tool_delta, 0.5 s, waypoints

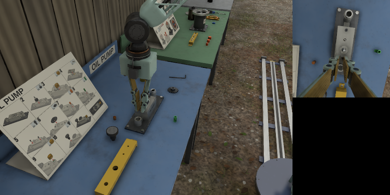R -29 619 767, 1 100 0, 93 -1 -36, 13. Camera 700, 0 60 80, 100 1 0

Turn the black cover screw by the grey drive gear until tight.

R504506501501500500499
